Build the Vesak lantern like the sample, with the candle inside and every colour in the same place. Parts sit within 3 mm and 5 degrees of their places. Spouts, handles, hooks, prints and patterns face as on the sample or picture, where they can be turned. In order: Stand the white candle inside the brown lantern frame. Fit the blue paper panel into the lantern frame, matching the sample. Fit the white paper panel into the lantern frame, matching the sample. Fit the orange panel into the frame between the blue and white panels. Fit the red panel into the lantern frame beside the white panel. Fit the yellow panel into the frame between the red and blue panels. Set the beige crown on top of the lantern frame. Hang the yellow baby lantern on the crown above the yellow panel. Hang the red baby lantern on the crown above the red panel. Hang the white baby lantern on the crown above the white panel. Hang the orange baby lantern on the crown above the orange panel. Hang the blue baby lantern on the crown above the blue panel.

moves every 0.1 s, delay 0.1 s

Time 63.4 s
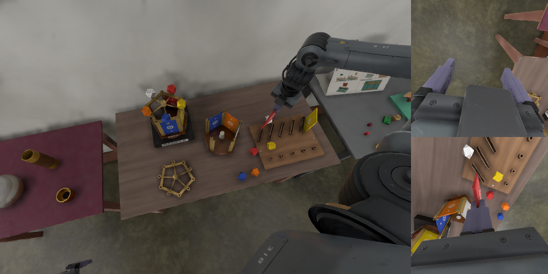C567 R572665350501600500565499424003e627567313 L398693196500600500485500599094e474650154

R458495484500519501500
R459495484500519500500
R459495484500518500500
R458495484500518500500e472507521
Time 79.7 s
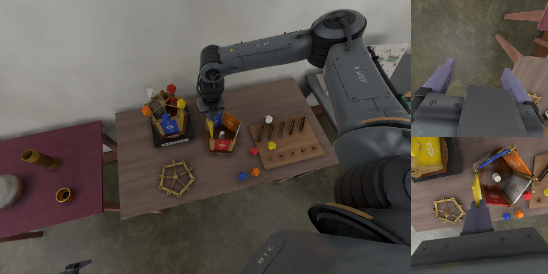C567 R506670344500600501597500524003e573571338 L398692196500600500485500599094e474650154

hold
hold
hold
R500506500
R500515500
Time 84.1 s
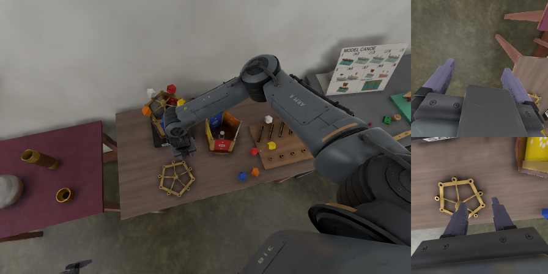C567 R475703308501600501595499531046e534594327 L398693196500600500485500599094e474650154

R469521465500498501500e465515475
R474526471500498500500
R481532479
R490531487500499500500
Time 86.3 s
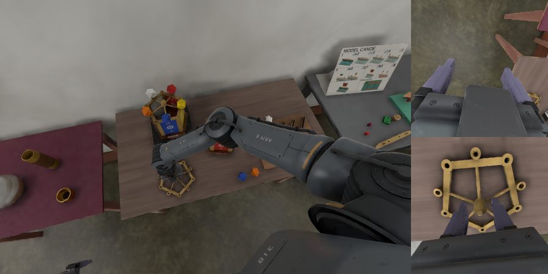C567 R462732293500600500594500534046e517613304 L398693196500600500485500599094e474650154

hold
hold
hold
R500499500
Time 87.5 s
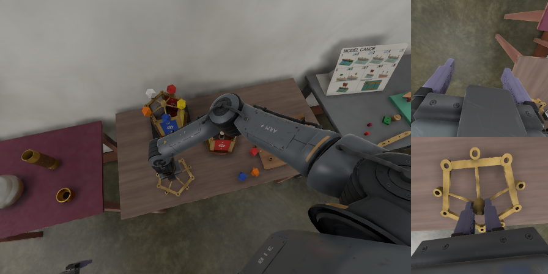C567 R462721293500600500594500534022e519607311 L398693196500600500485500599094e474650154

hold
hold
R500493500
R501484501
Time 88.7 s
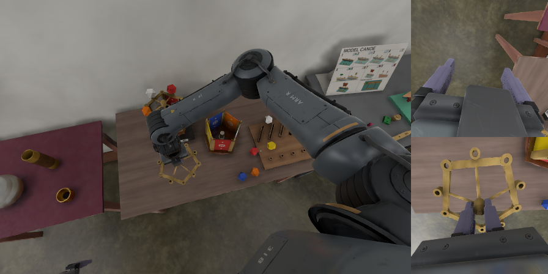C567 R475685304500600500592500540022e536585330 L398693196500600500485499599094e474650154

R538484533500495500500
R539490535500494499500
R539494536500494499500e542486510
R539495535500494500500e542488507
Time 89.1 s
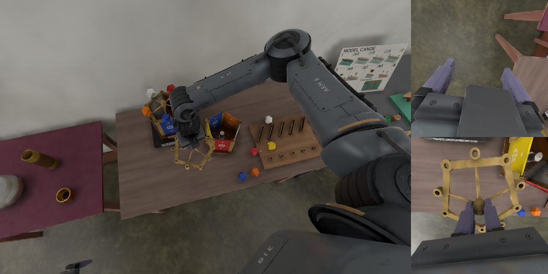C567 R491679319500600501588500548022e555579336 L398693196500600500485500599094e474650154

R540496535500494500500e542490504
R540497535500494500500e542490502
R539497536500495500500
R539498536500495499500
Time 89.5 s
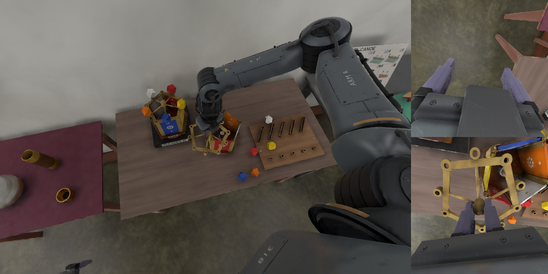C567 R509678335500600500583500555022e574574338 L398693196500600500485500599094e474651154

R537501534500494499500
R533506530500495500500
R522510519501497500500
R510511509
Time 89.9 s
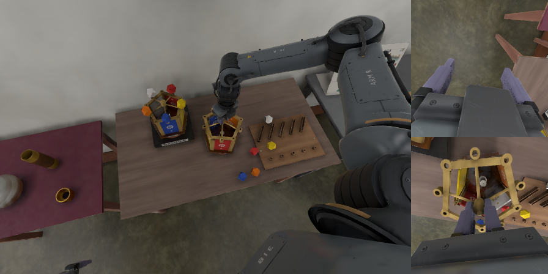C567 R523679350500600501579499561022e585573338 L399692198500600500485500599094e474650156

R502507503
hold
hold
hold
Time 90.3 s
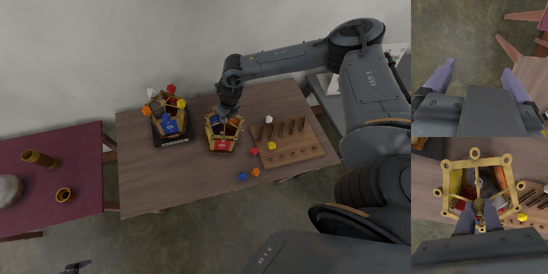C567 R524681351500600501579499561022e586574338 L399692198500600500485500599094e474650156

R499502500
R499505500499499500500
R500507500
R500507500
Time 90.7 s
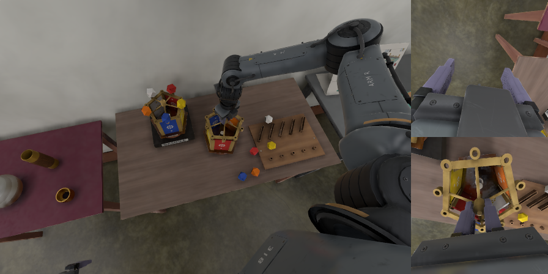C567 R523683351500600500578499562022e585575339 L398692198500600500485500599094e474650156

R500507500
R500507500
R500507500
R500506500
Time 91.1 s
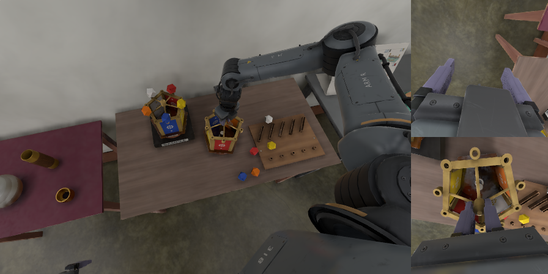C567 R523686351501600500578499562022e584576339 L399692198500600500485500599094e474650156

R500506500
R500505500
R500503500
hold
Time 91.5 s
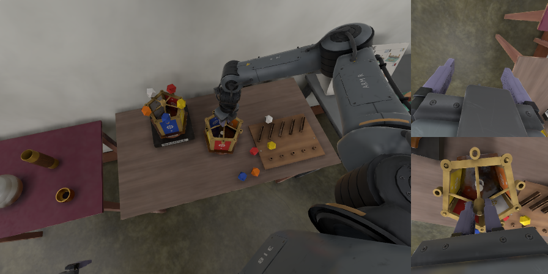C567 R523688351500600500578499562022e583577339 L399692198500600500485500599094e474650156

hold
R501502500500500500518
hold
hold
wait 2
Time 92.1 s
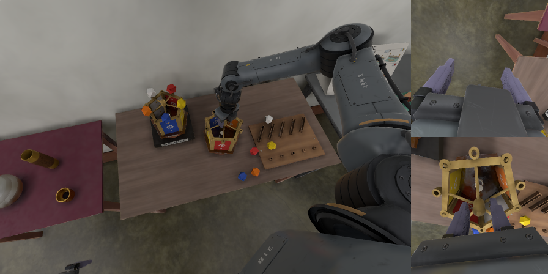C567 R524688351501600500578499562040e583577339 L399692198500600500485500599094e474650156

hold
R500496500
R500490500
R503480499500501500500e509488499
R509471498500503500500e518484497
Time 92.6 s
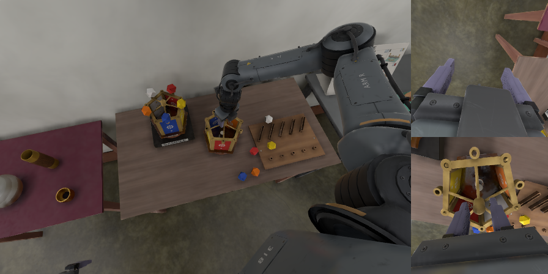C567 R524685350500600500579499562040e585575338 L398692198500600500485500599094e474650156

R522475496500505500515e530487493
R539492493500509500500e539496488
R549507490500511500500e542501484
R550514489500512500500e541500482
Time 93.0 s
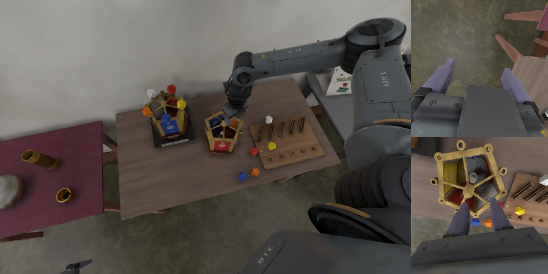C567 R536679346500600501585499553045e601573331 L398693196500600500485500599094e474650154

R549517490499512500500
R548519491499511500500
R548521490500511500500
R547521490500511500500
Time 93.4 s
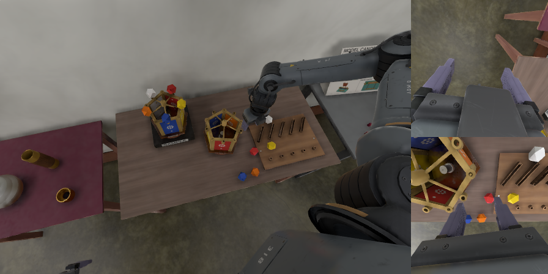C567 R558686341500600500593500538055e616573322 L398693196500600500485500599094e474650154

R547523490500511500500
R545526491500511501500
R542530492500510500500
R538534493500509500500
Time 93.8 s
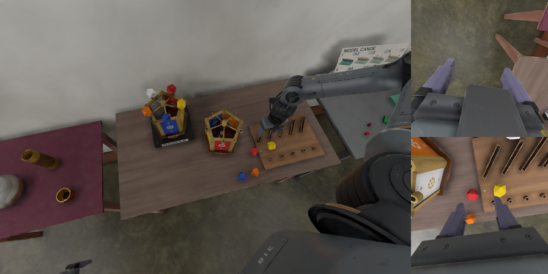C567 R578697337500600500598500521055e624573316 L398693196500600500485500599094e474650154

R531537494500508500500
R523539495500505500500
R514535497501503500500
R506525499
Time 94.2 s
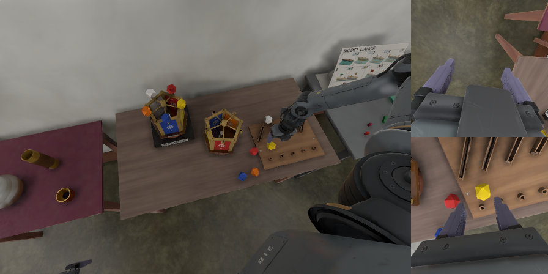C567 R590714335500600500599500512055e619578319 L398693196500600500485500599094e474650154

R501514500
hold
hold
hold
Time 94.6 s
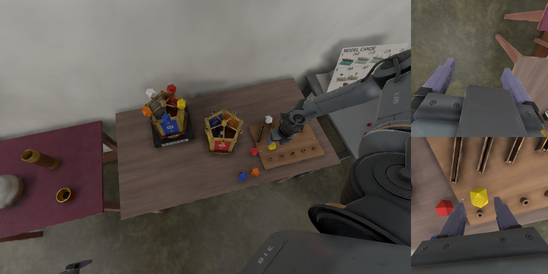C567 R591719335500600500599500511055e617580321 L398693196500600500485500599094e474650154

R500504500
R500509500e496508501
R500514500
R500517500
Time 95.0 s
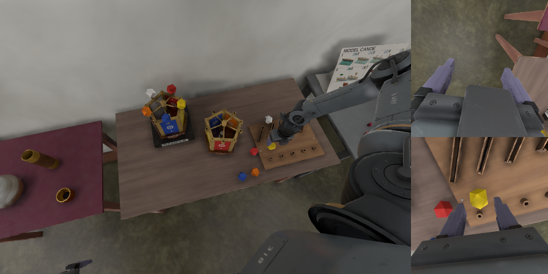C567 R591722335500600500599500511055e615583321 L398693196500600500485500599094e474650154

R499518500
R500518500
R500515500
R500511500
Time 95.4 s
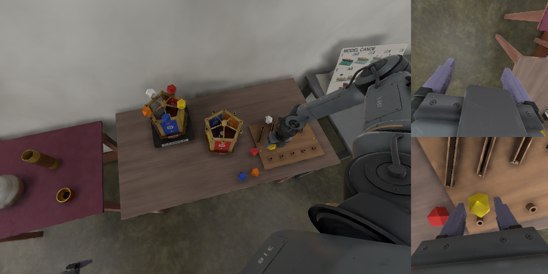C567 R591730335500600500599500511055e610589323 L398693196500600500485500599094e474650154

hold
R500501500
hold
R500500500500500500479
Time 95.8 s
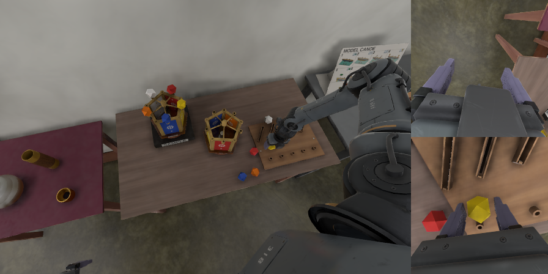C567 R591732335500600500599500511055e609590323 L398693196500600500485500599094e474650154

R500500500
hold
hold
hold
hold
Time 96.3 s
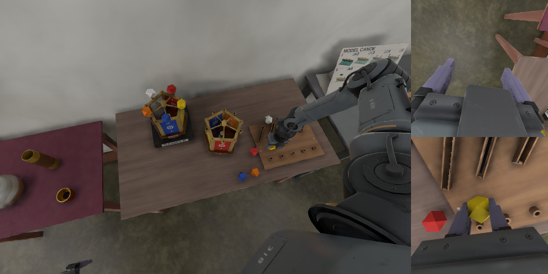C567 R591732335500600500599500511035e609590323 L398693196500600500485500599094e474650154

R500498500
R500494500
R500488500
R500481500
R500481500
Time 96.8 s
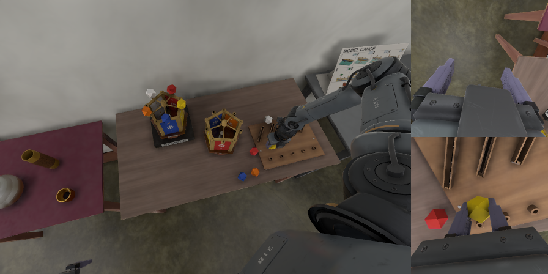C567 R591728335500600500599500511035e613586322 L398693196500600500485500599094e474650154

R500486501
R500492500
R500496500
hold
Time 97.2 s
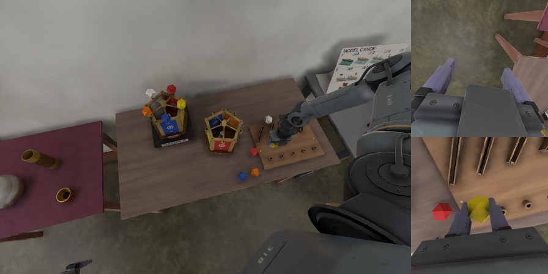C567 R591723335500600500599500511035e615583321 L398693196500600500485500599094e474650154

hold
R500494500
R499486500
R497473501
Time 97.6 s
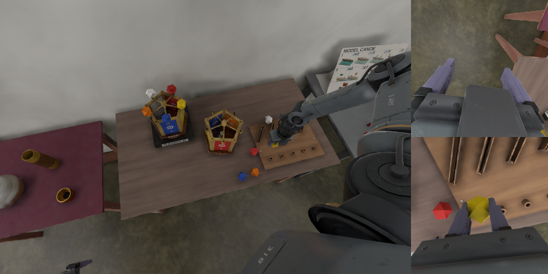C567 R591721335500600500599500511035e617581320 L398693196500600500485500599094e474650154

R493463501
R487457501
R480456502499499500500
R471459503499498500500
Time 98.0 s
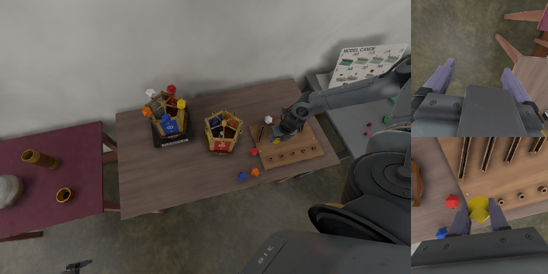C567 R587704335500600500599500511035e625572314 L398693196500600500485500599094e474650154

R464463503500498500500
R459470503500498500500
R455476504500498500500
R452481505500498500500
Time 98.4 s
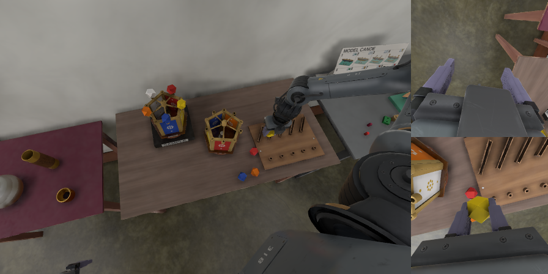C567 R571689337500600500599500514035e623572317 L398693196500600500485500599094e474650154

R451485505499498500500
R450487504499498500500
R450488504500498500500
R450488505500498500500e460504522
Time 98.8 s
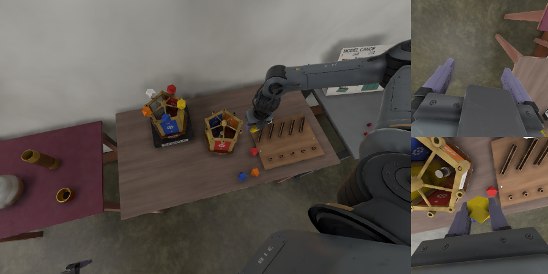C567 R549683339499600500599501517035e609576326 L398693196500600500485500599094e474650154

R450489505500497500500e457502521
R450489505e456503518
R450491504500498500500e456504515
R450493504500497500500e455506512
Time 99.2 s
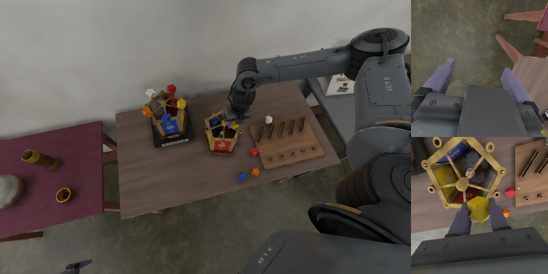C567 R527677341500600500598500520035e590577334 L398693196499600500485500599094e474650154

R450497505e454507509
R456507504500498500500e456508506
R464515503e461509503
R479518501
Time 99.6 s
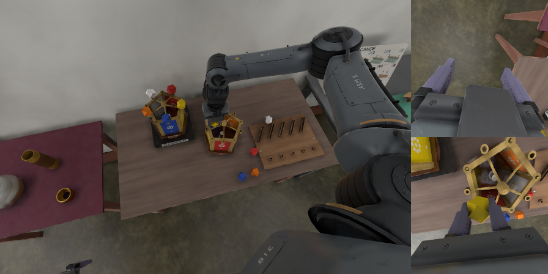C567 R506679342500600500597500524035e571581337 L398693196499600500485500599094e474651154

R492515501
R500509500
hold
hold
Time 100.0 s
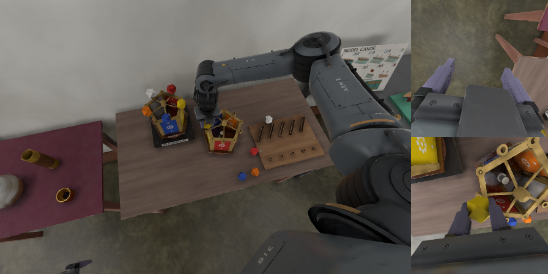C567 R503683343500600500597500524035e569582337 L398693196500600500485500599094e474650154

hold
R500503500500499500500
R500506500
R500507500
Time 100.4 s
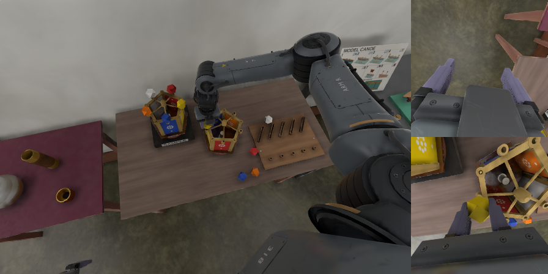C567 R503685343500600500597500525035e568583337 L398693196500600500485500599094e474650154

R500507500
R500507499
R500506499
R499506500
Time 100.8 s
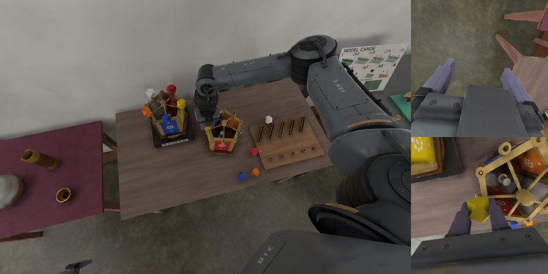C567 R503688342500600500597500525035e568584336 L398693196500600500485500599094e474650154

R499507501501500500500
R500506500
R501505500
hold
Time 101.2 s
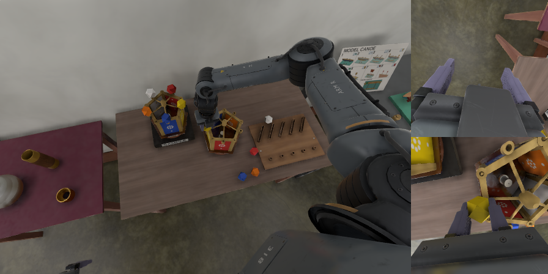C567 R503690342500600501597500525035e567586336 L398693196500600500485500599094e474650154

R500501500
hold
hold
R500501500500500500519
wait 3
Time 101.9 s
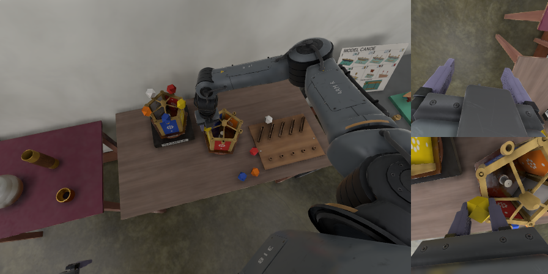C567 R503691343500600501597500525050e567586336 L398693196500600500485500599094e474650154

hold
hold
R500496500
R500490500
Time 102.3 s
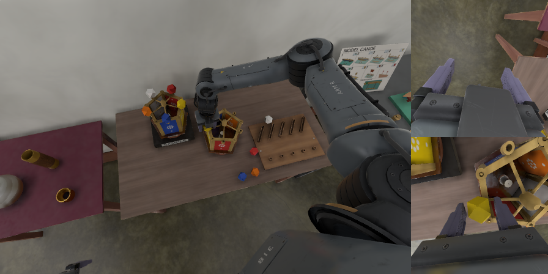C567 R503690342500600501597500525054e567586336 L398693196500600500485500599094e474650154

R502480500
R505469499500502500500
R514469496500507500500
R528481494499513500500
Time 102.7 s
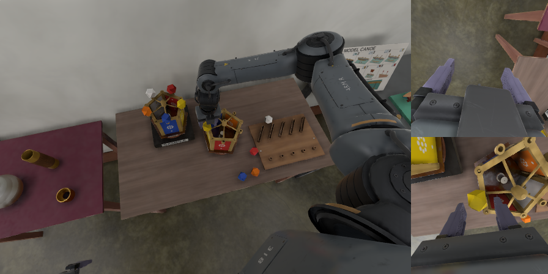C567 R506679342500600501598500520054e573581337 L398693196500600500485500599094e474650154

R537493492499517500500
R539500490500518499500
R538503490500518500500
R538505491500518500500
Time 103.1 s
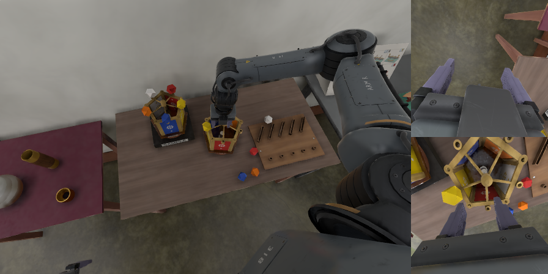C567 R522677338500600501600500494054e589579334 L398693196500600500485500599094e474650154

R540507491499518500500
R539508491499518500500
R539509491500519500500
R538512491500518500500
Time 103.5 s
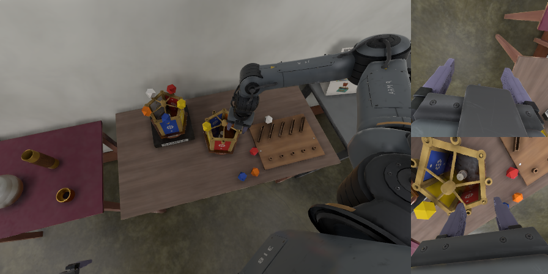C567 R539681334500600500594500466054e605578328 L398693196500600500485500599094e474650154

R538516491500518500500
R538521492500518500500
R537528492500517500500
R535535492500516500500
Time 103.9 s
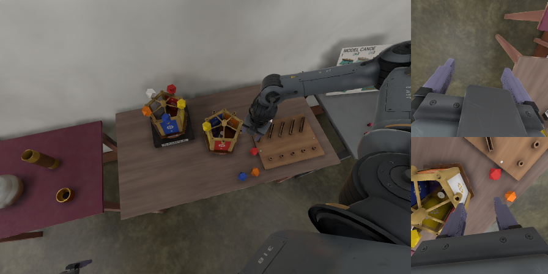C567 R556690330500600500581500442054e615577322 L398693196500600500485500599094e474650154

R529540493500514500500
R522545495500511500500e494509503
R515547497500507500500e487516506
R508544499500504500500e483520507
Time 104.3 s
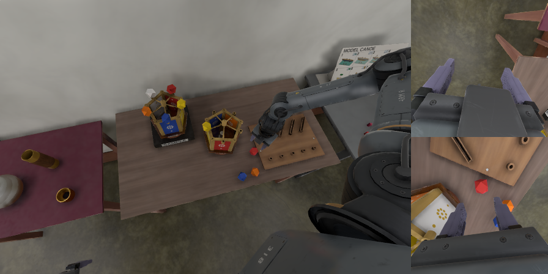C567 R566710328500600500570500429054e613582323 L398693196500600500485500599094e474650154

R505537498500502500500
R502525500
R501513500
R500504500
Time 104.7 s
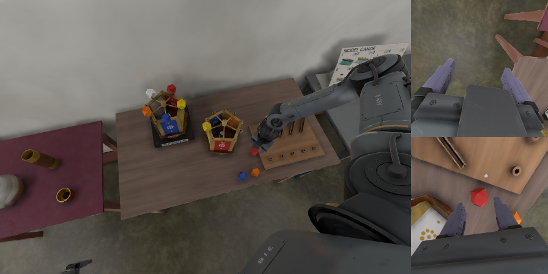C567 R568722328500600500569500428054e608588324 L398693196500600500485500599094e474650154

hold
hold
R500504500
R500510500
R499515500
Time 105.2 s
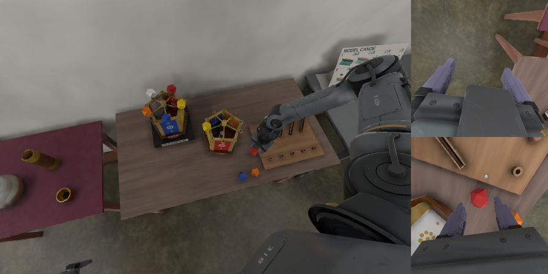C567 R567723328500600500569500428054e607590324 L398693196500600500485500599094e474650154

R499517500
R500518500
R500518500
R500515500
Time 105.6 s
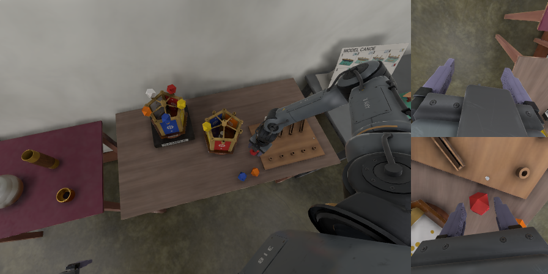C567 R567731328500600500569500428054e603595325 L398693196500600500485500599094e474650154

R500511500
R500506500
hold
hold
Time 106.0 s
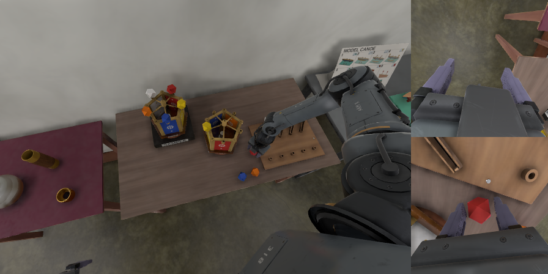C567 R567735328500600500569500428054e601597325 L398693196500600500485500599094e474650154

R500500500500500500480
R500500500
hold
hold
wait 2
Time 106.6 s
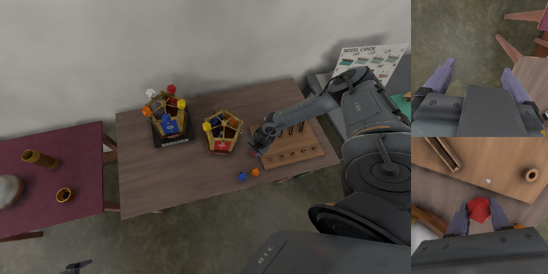C567 R567735328500600500569500428035e601597325 L398693196500600500485500599094e474650154

R500499500500500500497
R500494500
R500488500
R500481501500500500496
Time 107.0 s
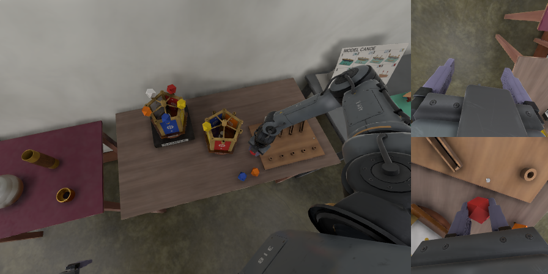C567 R567732328500600500569500428035e603595325 L398693196500600500485500599094e474650154

R500476500500500500508
R500478500
R500485500
R500493500
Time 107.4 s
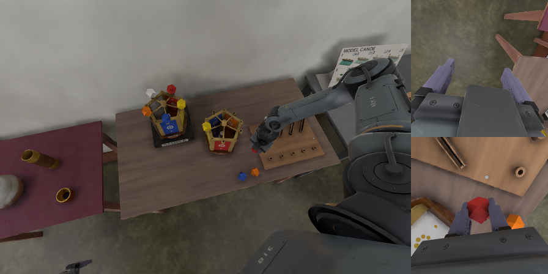C567 R567723328500600500569500428035e608590324 L398693196500600500485500599094e474650154

hold
hold
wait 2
R500494500
R499486500
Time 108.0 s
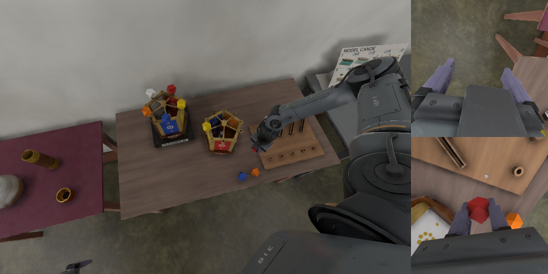C567 R567722328500600500569500428035e608589324 L398693196500600500485500599094e474650154

R498473500500499500500
R496463499500498500500
R490456500500495500500
R485454500500493500500
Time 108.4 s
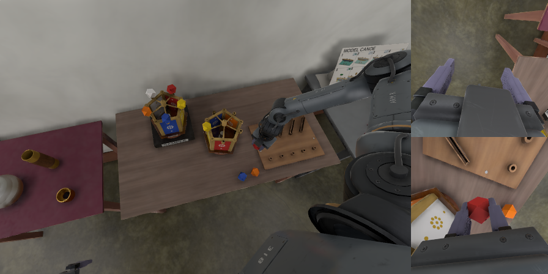C567 R565707328500600501572501430035e615581322 L398693196500600500485500599094e474650154

R477456500500489500500
R471461499499486500500
R465468499499484499500
R462475499500483499500e477502515
